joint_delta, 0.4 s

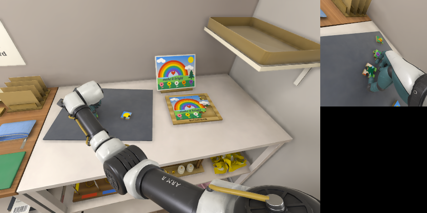R joints 55 -13 52 -17 -66 14, 712 -115 24, 0 1 -100, 100 -9 0, 30, tips 16 16 107, 16 78 108, 7 44 74, -10 40 66, -22 39 59. Torso joints 275. Base. Head -35 38. Camera 109 -52 579, 58 -45 -68, -58 -81 5

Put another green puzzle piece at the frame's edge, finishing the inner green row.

R501502499502500499501t500500500i500500500m500500499r500500500l500500500 B500500500
